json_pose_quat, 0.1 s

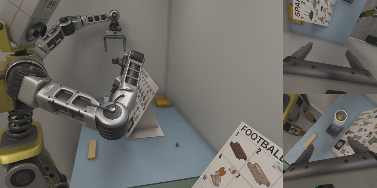R 384 -139 1096, -15 51 -85, 84 52 17, 110. L 547 281 1241, 0 0 -100, -96 27 0, 110. Base. Camera 87 -863 1397, 47 81 -35, 87 -50 1
{"right": {"position": [0.384, -0.139, 1.096], "rotation": [0.191, -0.446, -0.852, -0.198], "gripper": 0.110}, "left": {"position": [0.547, 0.281, 1.241], "rotation": [0.002, 0.603, -0.798, 0.000], "gripper": 0.110}, "base": [0.000, 0.000, 0.000]}

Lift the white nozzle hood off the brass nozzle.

{"right": {"position": [0.387, -0.091, 1.095], "rotation": [0.178, -0.470, -0.852, -0.144]}, "left": {"rotation": [0.003, 0.603, -0.798, 0.000]}}
